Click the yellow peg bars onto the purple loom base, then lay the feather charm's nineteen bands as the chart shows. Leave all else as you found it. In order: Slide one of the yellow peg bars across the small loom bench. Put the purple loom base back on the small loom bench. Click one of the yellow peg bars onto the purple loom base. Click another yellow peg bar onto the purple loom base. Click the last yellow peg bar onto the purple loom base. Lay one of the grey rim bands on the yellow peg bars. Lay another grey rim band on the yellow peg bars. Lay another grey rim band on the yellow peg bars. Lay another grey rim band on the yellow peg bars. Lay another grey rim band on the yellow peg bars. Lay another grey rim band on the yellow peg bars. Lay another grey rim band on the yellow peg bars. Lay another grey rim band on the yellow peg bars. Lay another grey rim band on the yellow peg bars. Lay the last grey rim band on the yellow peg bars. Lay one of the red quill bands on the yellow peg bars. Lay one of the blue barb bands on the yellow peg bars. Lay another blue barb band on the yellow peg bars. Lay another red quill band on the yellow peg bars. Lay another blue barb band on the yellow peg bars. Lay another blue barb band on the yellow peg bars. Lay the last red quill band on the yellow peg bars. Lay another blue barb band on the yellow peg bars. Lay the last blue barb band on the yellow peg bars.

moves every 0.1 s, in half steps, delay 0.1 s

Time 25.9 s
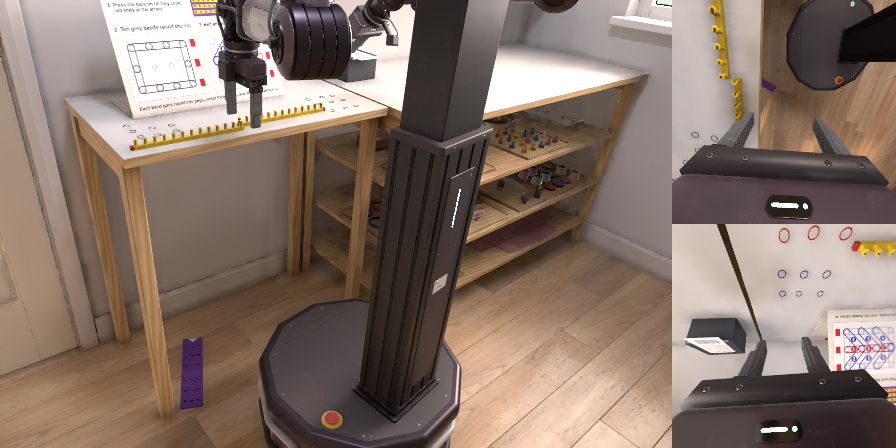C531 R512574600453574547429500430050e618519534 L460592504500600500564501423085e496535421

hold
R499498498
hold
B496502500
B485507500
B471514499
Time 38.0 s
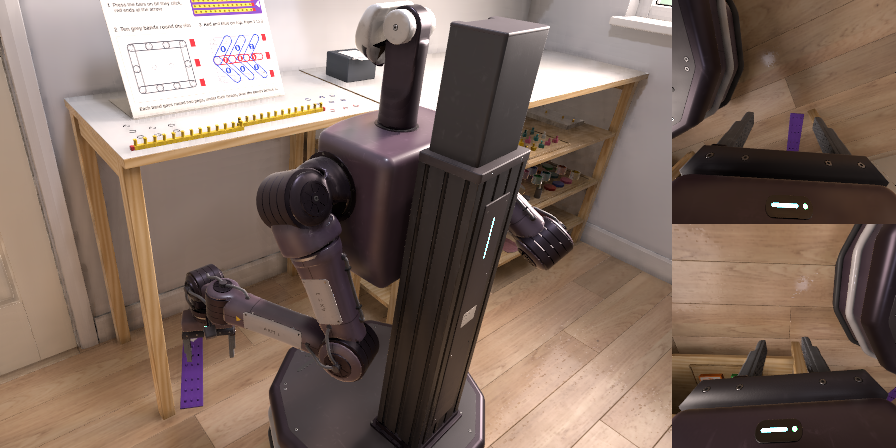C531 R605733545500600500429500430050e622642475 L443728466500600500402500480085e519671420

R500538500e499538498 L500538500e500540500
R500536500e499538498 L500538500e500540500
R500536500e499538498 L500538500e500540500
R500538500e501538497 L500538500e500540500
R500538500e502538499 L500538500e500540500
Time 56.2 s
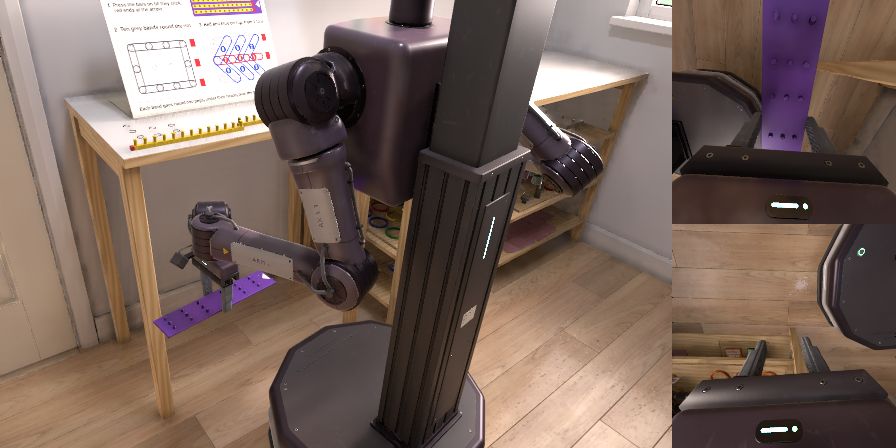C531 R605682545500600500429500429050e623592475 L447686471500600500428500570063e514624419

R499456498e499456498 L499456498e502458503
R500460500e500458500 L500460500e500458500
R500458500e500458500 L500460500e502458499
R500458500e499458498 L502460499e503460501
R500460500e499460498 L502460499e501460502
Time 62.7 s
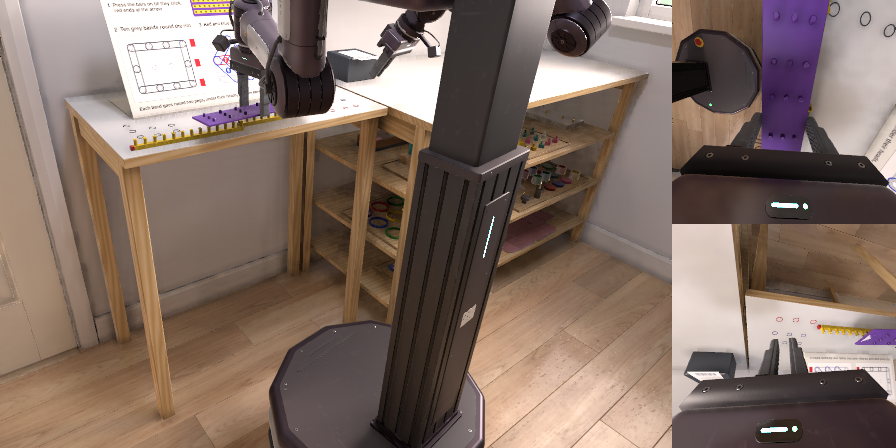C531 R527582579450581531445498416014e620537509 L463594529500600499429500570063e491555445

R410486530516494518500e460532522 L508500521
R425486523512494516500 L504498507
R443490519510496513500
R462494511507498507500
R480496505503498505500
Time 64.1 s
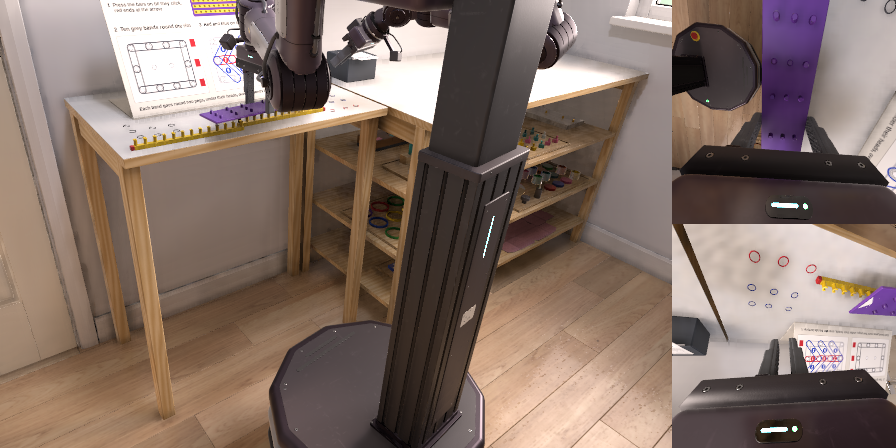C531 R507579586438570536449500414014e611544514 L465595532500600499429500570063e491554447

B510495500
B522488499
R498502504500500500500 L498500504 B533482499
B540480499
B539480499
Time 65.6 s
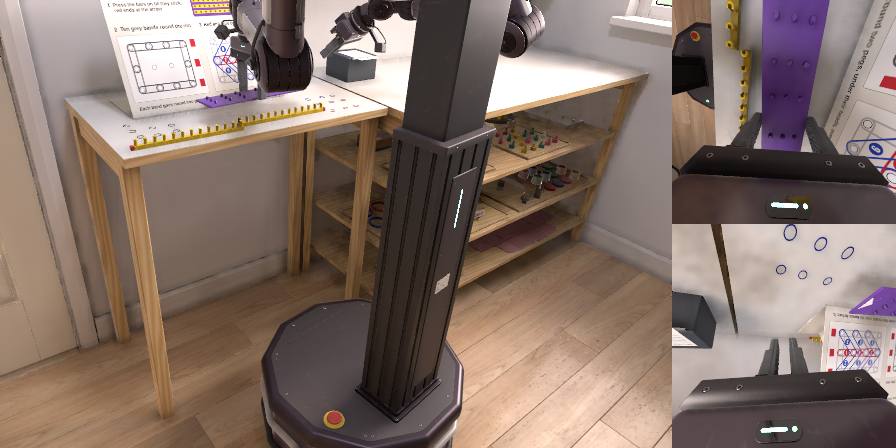C531 R500579610439570537449500414014e604544538 L457595557500600499429500571063e483554471

hold
hold
L500506500
L500512500
L501522497
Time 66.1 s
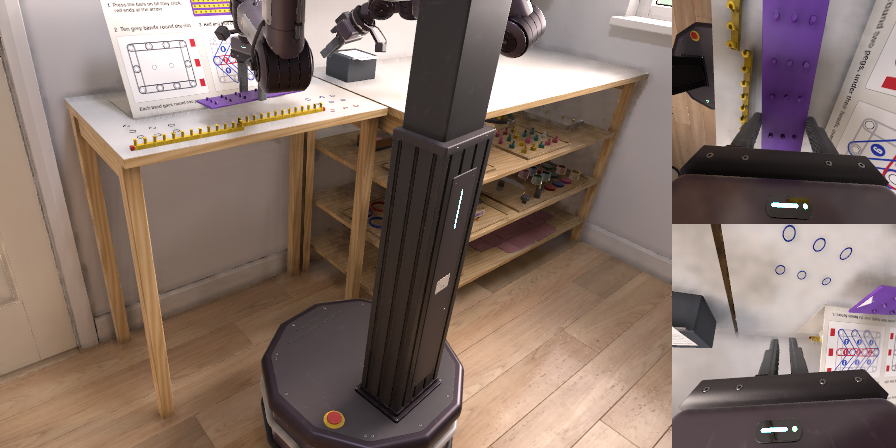C531 R500579610439570537449500414014e604544538 L457596557500600499429500571063e483554471

L501530497
L501530497
L501528497
L501522497
L501518497
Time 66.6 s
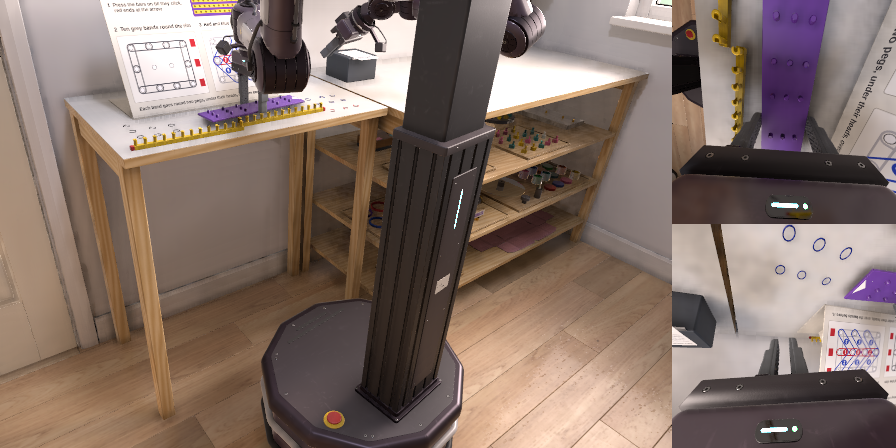C531 R500579610439570537449500414014e604544538 L458604556500600499429500571063e481555470

L499512498
L499506498500500500514
L501502497500500500512
hold
hold
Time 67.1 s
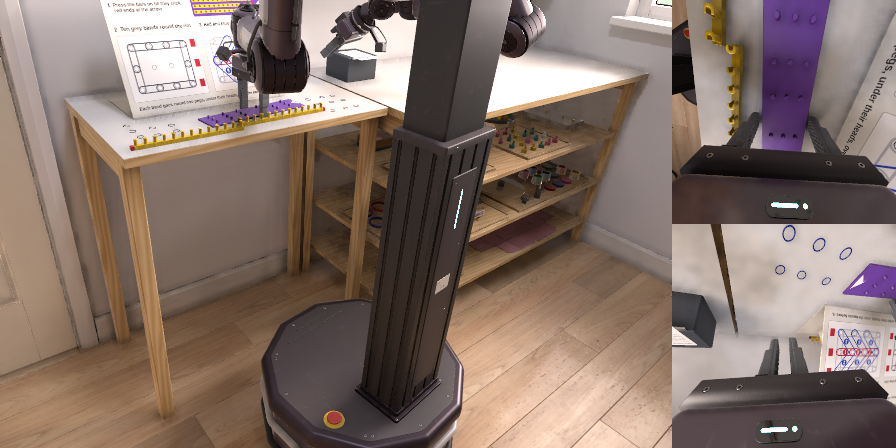C531 R500579610439570537449500414014e604544538 L458606556500600500429500571077e481555470

hold
hold
hold
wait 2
L501488497
L501476497
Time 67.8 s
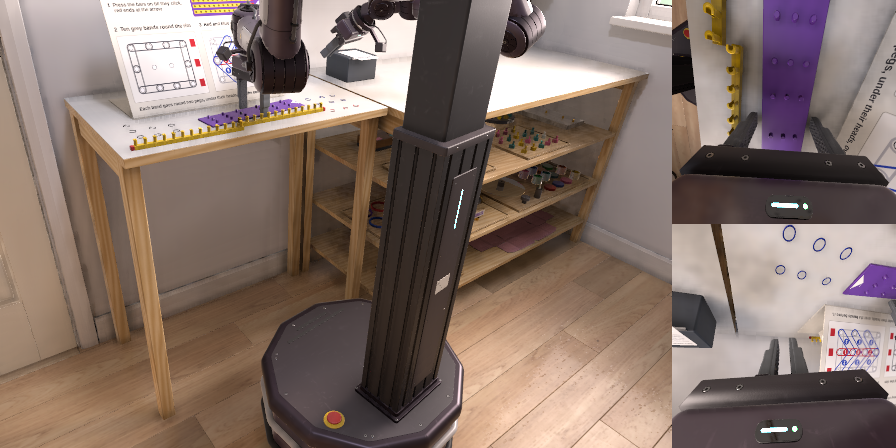C531 R500579610439570537449500414014e604544538 L458605556500600500429500571075e481555470

L509460492
L523452484500504500460
L547458466500510500460
L566472455502514499460
L559488459502512499460
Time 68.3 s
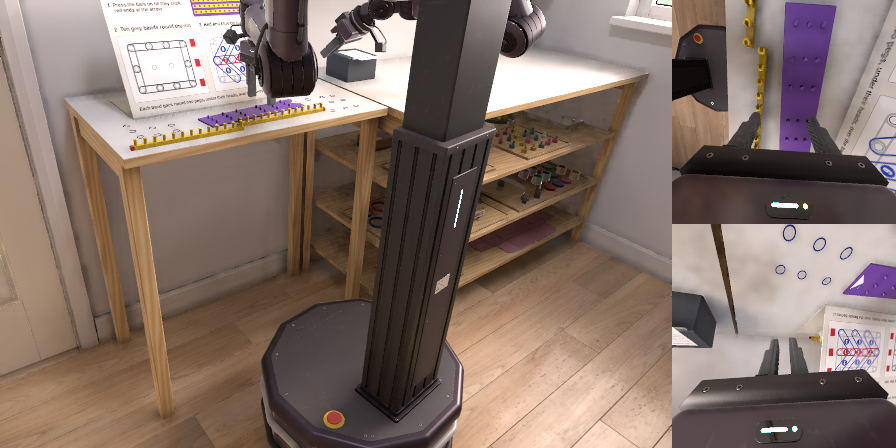C531 R500579610439570537449500414014e604544538 L467595550500600500434500575054e487555463

L541500472500508500472
L519508486
L506510494
L501508497
hold
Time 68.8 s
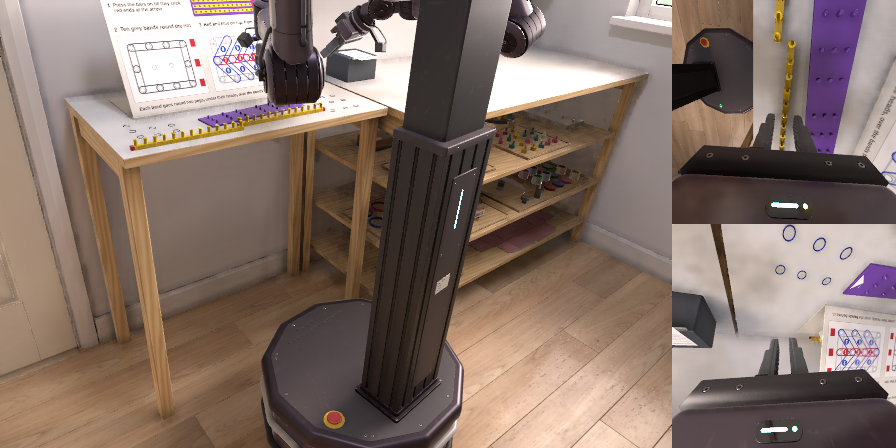C531 R500579610439570537449500414014e604544538 L473597547500600500437500577026e488556459

hold
hold
hold
L505508504500502500500
L509520506
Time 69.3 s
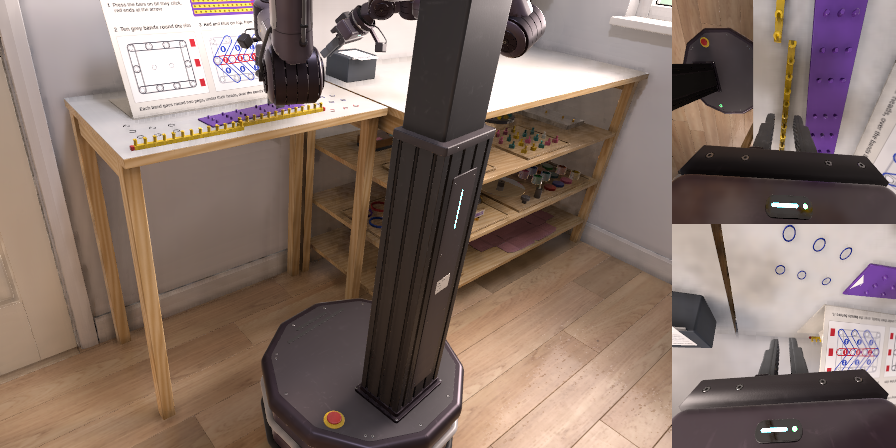C531 R500579610439570537449500414014e604544538 L473597547500600500437500578026e488556459

L510528508
L507530507
L504526502
L501520497
L500510496
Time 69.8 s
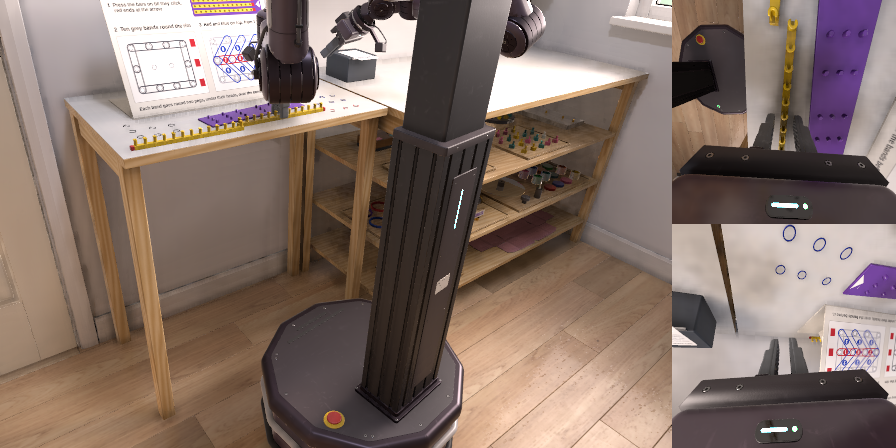C531 R500579610439570537449500414014e604544538 L474605549500600500437500578026e486556460

L501502497
hold
L499498498500500500474
L499498498
hold
L501500497
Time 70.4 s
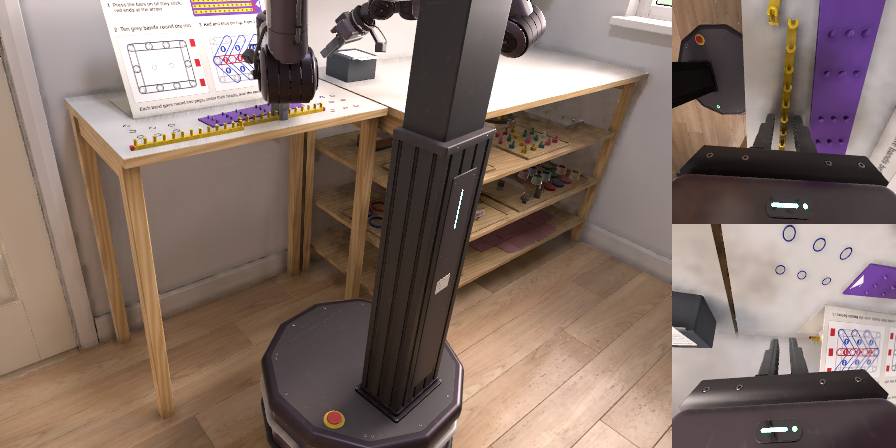C531 R500579610439570537449500414014e604544538 L474605549500600500437500578026e486556460

hold
hold
hold
hold
L501490497
L499478498
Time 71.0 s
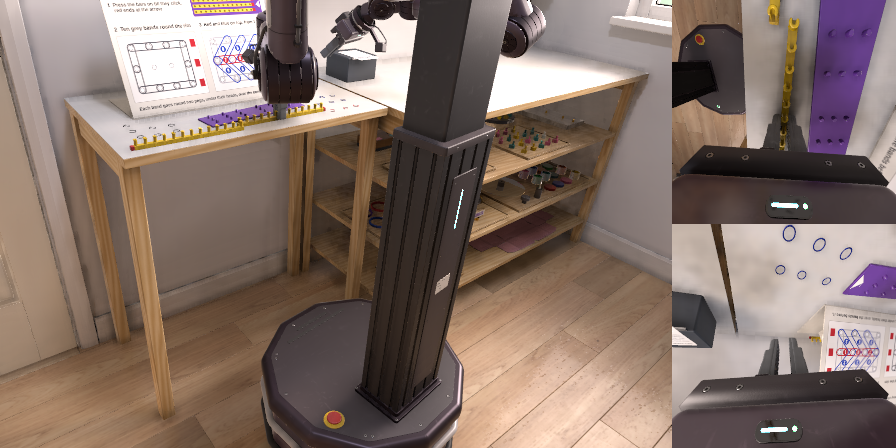C531 R500579610439570537449500414014e604544538 L475604549500600500437500578009e486556460

L494464501
L483458503500498500500
L458470512500494500500
L433486520500492500500
L417498525500490500500
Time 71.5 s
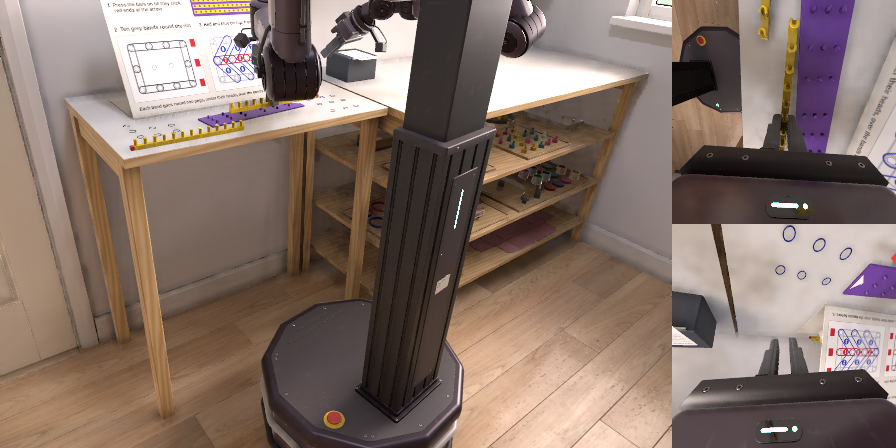C531 R500579610439570537449500414014e604544538 L466597552500600500434500576009e486555465

L415504526502488499500
L439508519503492501500
L466512509501496502500
L485512502
L496510498
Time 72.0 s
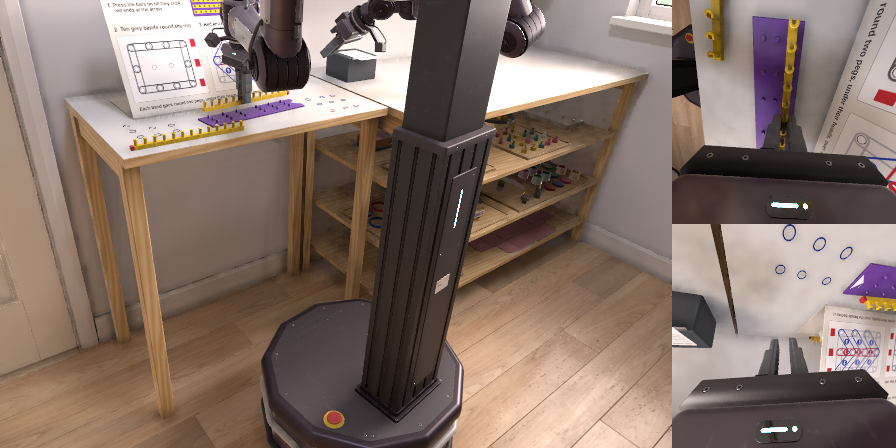C531 R500579610439570537449500414014e604544538 L451600557500600500430500571009e481554472

hold
hold
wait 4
L501500497
L499502498500498500500
L500502500
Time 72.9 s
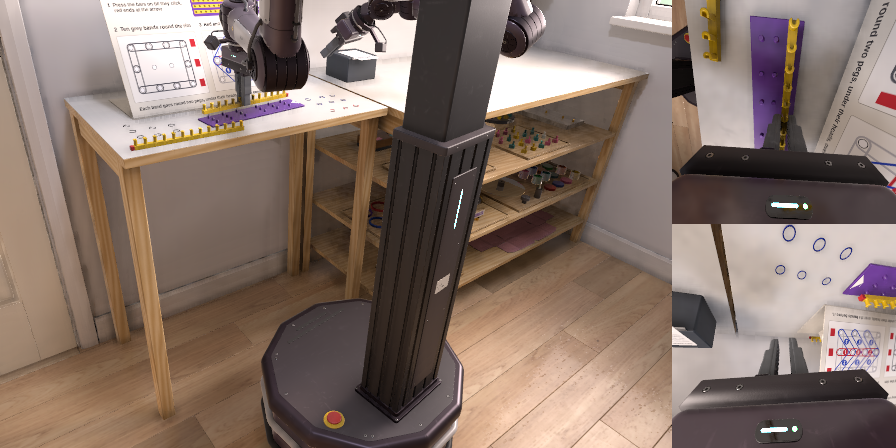C531 R500579610439570537449500414014e604544538 L452601557500600500430500571009e481554472

L500500500
L501500497
hold
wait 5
L499500498
L499502498501500502500
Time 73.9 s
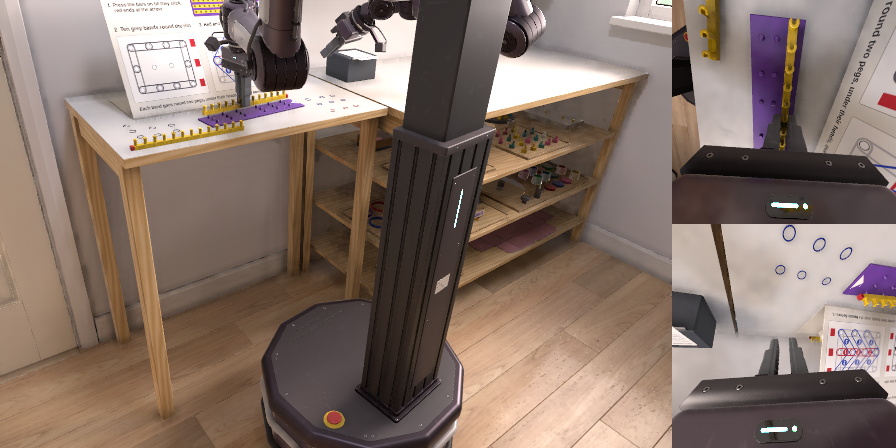C531 R500579610439570537449500414014e604544538 L452601557500600500429500571009e481554472

L499504498
L501506497
L501508497
L501510497
L499512498
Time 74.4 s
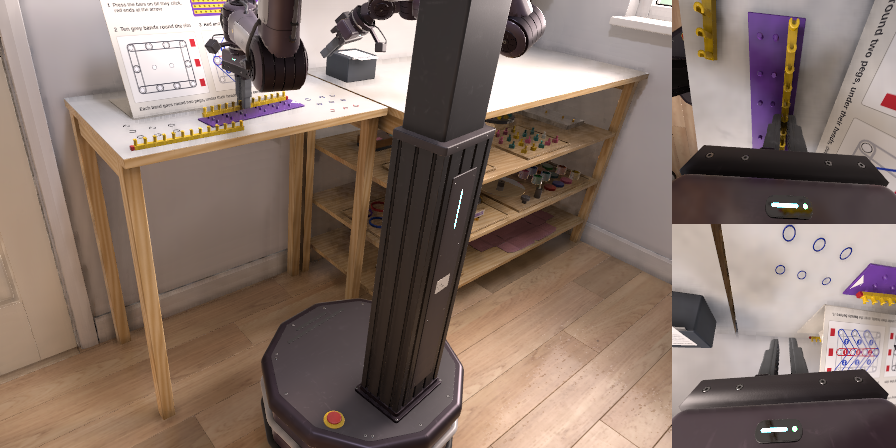C531 R500579610439570537449500414014e604544538 L452603557499600500429500571009e480554471

L499510498
L499512498
hold
hold
L501512497
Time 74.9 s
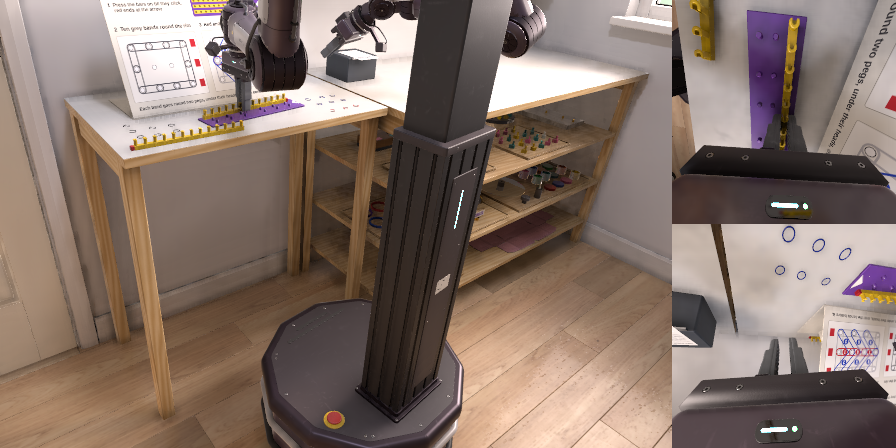C531 R500579610438570537449500414014e604544538 L451604557500600500429500571009e480554472

hold
hold
L501506497
L501502497500500500514
L501502497500500500511
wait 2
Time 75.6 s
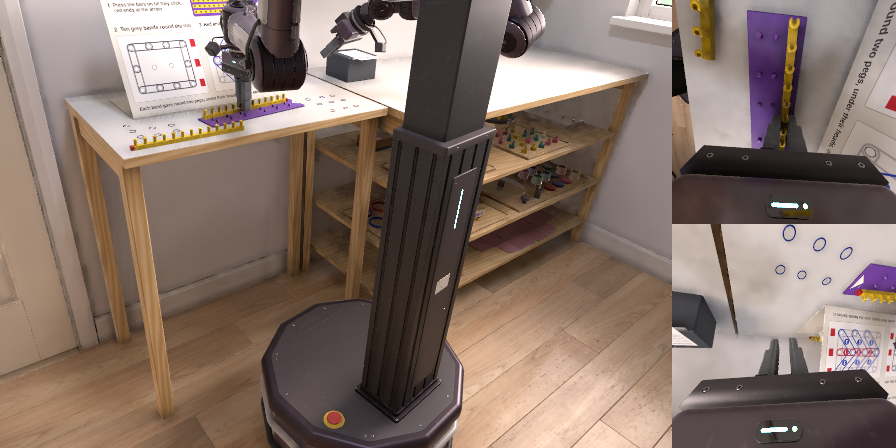C531 R500579610439570537449500414014e604544538 L451604557500600500429500571009e480554472

hold
hold
L499494498
L501484497
L500472496
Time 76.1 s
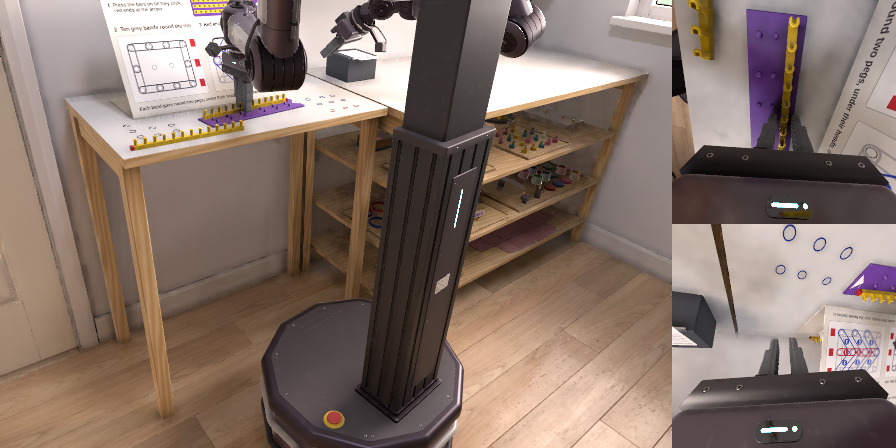C531 R500579610439570537449500414014e604544538 L451604557500600500429500571020e480554472

L495462484
L486458469500502500506
L473470441500504500500
L461484414500506500500
L453494397500506500500
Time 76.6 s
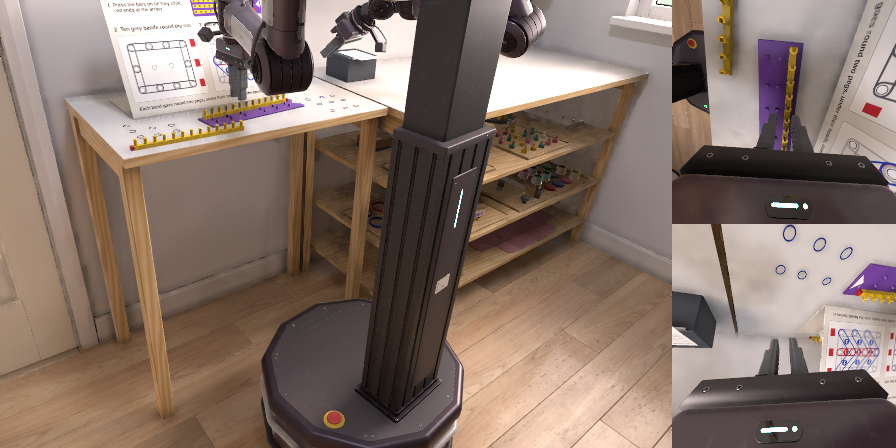C531 R500579610439570537449500414014e604544538 L447595548499600500431499572020e485555465

L451496394500506500500
L451498394500506500500
L451498394500508500500
L452496396498508501500
L454498399498506501500
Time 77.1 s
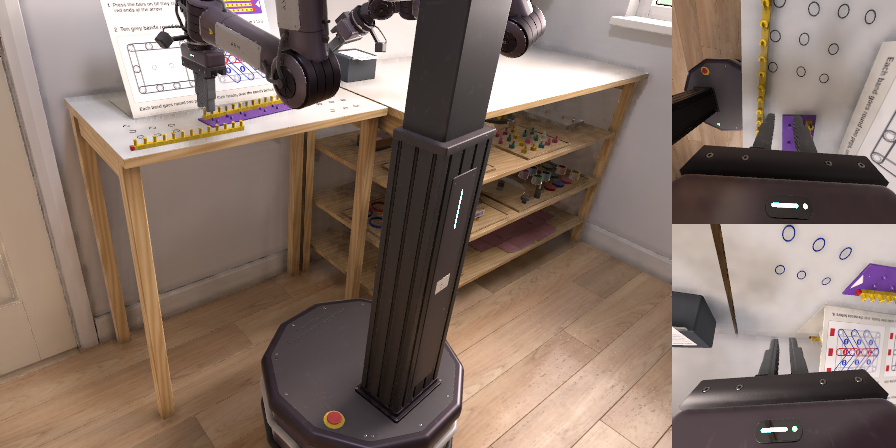C531 R500579610439570537449500414014e604544538 L433594519500600501436499577026e497555456

L465504421500504500500
L476510446500504500500
L489512474
L496512493
hold
